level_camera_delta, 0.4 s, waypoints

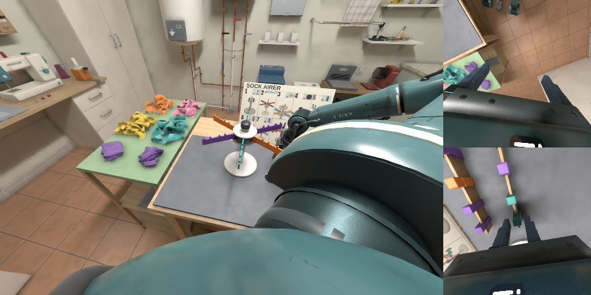R 249 472 394, 0 100 0, -21 0 -98, 29. L -409 37 31, 0 100 0, -74 0 -67, 110. Base. Head -42 44. Camera 543, 0 69 72, 100 0 0

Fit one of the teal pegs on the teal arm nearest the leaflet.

R500509499 L500501500 B500500500 E501500
